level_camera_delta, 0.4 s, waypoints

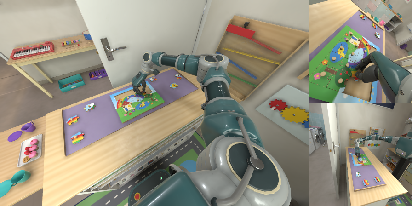R -88 497 488, 11 99 -1, -89 9 -45, 4, tips 15 36 125, 24 53 126, 7 57 125, -10 41 61, -22 40 56. Base. Camera 533, 0 78 62, 100 0 0

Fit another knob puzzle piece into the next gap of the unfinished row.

R500500500500500500507t500496500i500504500m500504500r500500501l500500500 B500500500
